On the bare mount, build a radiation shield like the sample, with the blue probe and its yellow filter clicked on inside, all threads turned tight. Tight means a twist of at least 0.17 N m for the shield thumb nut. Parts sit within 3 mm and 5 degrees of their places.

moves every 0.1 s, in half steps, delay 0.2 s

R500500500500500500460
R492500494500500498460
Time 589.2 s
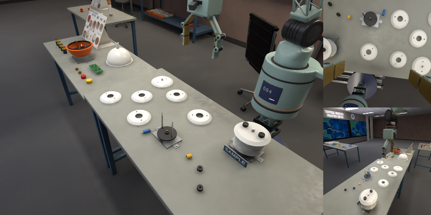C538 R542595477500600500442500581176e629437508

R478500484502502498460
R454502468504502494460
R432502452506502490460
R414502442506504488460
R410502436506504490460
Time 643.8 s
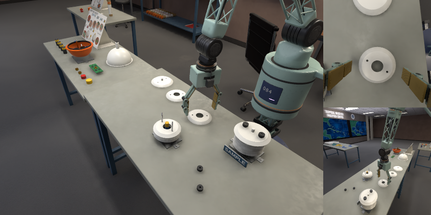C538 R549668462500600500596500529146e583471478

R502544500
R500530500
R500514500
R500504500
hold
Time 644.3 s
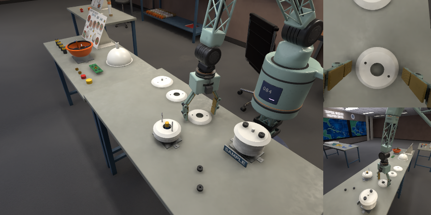C538 R549676462500600500596500530146e577478475

hold
R500500500500500500475
R500500500
hold
hold
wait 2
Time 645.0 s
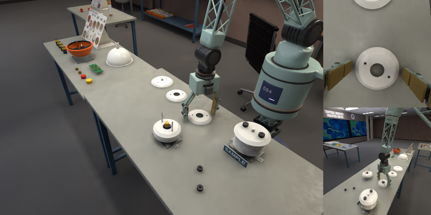C538 R549677462500600500596500530146e577478475

hold
hold
hold
R500502500500500500495
hold
hold
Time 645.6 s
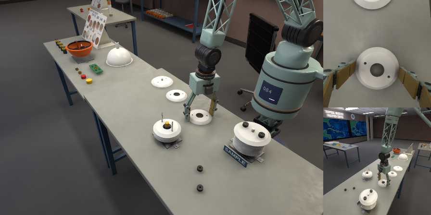C538 R549676462500600500596500530124e577478475

R500484500500502500500
R500464500500504500500
R500432498500514500500
R496410496500522500500
R490394492500528498500
R480394486500532498500
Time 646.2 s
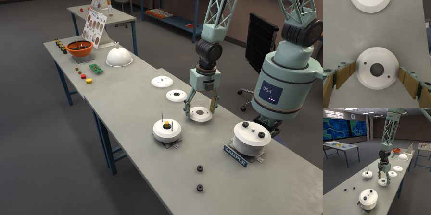C538 R548664461499600500598501521124e585469479

R468404474502536498500
R456414462502536498500
R440436448500536500500
R426458440500534500500
R418480432500532500500
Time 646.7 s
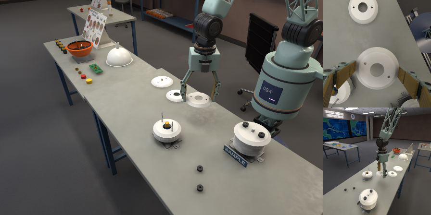C538 R539640454500600500599500489124e598458484

R414494428498530502500
R414502428498528504500
R416504428498528504500
R416508430498528504500
R422514436498528504500
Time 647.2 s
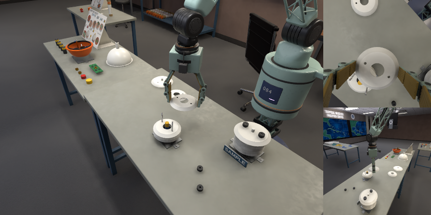C538 R520637438502600501594499465124e588468475

R442520454496522504500
R466522470496516504500
R484514486
hold
hold
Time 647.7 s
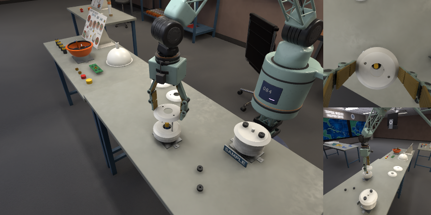C538 R505641425501600501585499447124e580478469

hold
R500510500
R500518500
R500522500
R500520500
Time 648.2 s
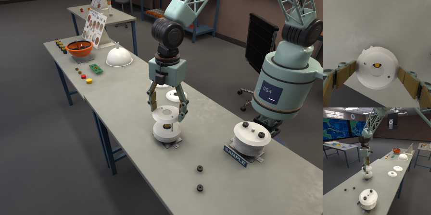C538 R505642425500600500585500447124e580479469

R500526500500500502500
R500536500
R502550500
R500556500
R500548500
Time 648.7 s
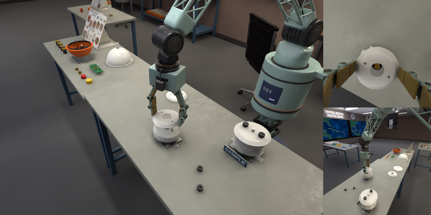C538 R505651425500600500585500447124e576483466

R500528500
R500510500
hold
hold
R500500500500500500514
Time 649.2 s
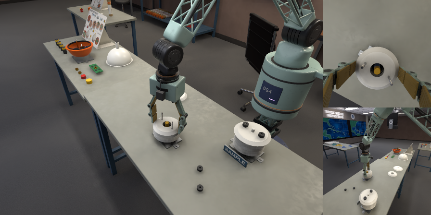C538 R505658425500600500585500447124e574487465

hold
hold
hold
hold
hold
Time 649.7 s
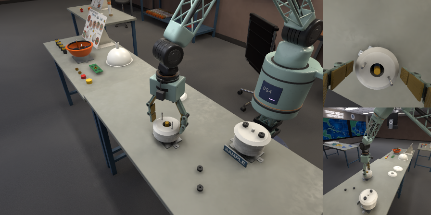C538 R505659425500600500585500447139e574487465

R500490500
R500472500
R504462522500490500507
R512466562500476500500
R518480596500468500500
R520490610500466498500
R520498612502466498500
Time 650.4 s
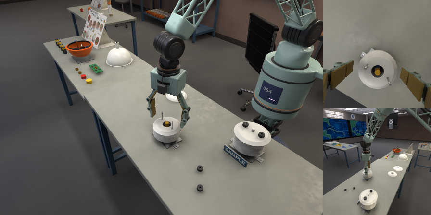C538 R506652433499600500590501457146e577479473

R520500614502468498500
R522498616502468498500
R520500614502468498500
R520502614504468498500
R522500614504468498500
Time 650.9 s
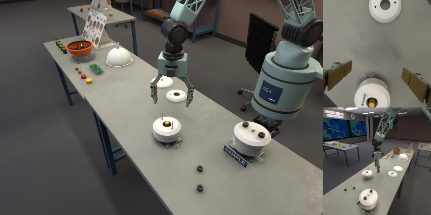C538 R512651465499600498599501490146e578471490

R522500614504468498500
R520502614504468500500
R518508612504466500500
R520518608504464498500
R516538594504462498500
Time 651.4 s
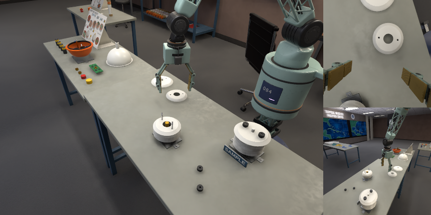C538 R518651495499600499598502520146e579466508

R512558572504464498500
R510566548504470498500
R504558524504478500500
R502538508504486500500
R500518500
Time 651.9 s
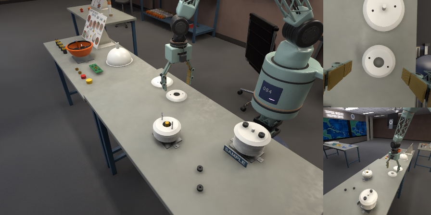C538 R521663511500600499589500546146e570473517

hold
hold
R500514500
R500532500
R500544500
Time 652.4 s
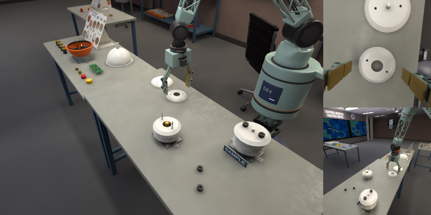C538 R521667512500600500587500550146e568475516

R500544500
R500530500500500502500
R500516500
hold
hold
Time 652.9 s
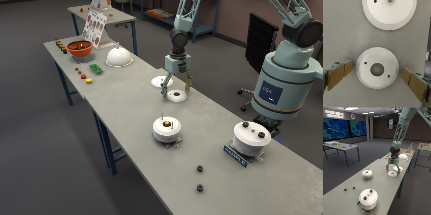C538 R521676512500600500587500550146e562481516

hold
R500500500500500500475
hold
hold
hold
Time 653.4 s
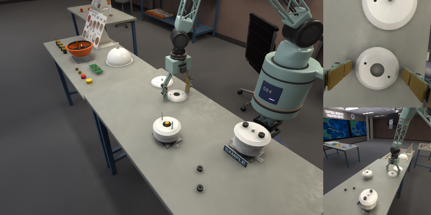C538 R521677512500600500587500550144e562481516

hold
hold
hold
R500500500500500500495
hold
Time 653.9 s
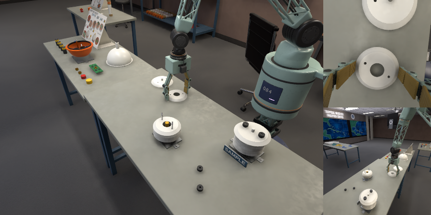C538 R521676512500600500587500550124e562481516

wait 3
R500482500500502500500
R500458500500506500500
R500424498500514500500
R498402494500524500500
R498388484500530498500
R494390470500534498500
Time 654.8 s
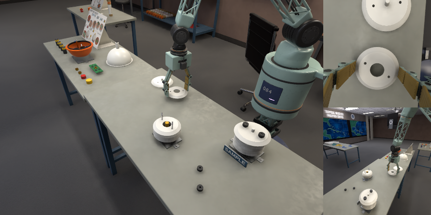C538 R521663511499600500591501541124e572471516

R490400448500536498500
R486416428500536498500
R482442408500536498500
R480468394498534500500
R478490386498530500500
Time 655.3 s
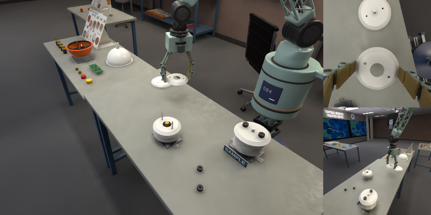C538 R519640499499600501599500513124e587459509

R480498382498528500500
R478502382496528500500
R478502382496528502500
R478500382496528502500
R478502382496528502500
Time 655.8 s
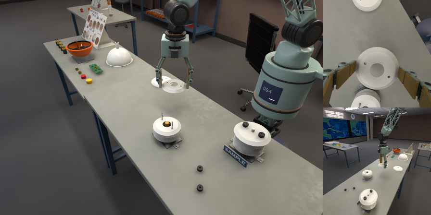C538 R513637470500600502599500485124e586464492

R480502384496528502500
R480504384496526502500
R480506386496526502500
R480512394496528502500
R484518418496524502500
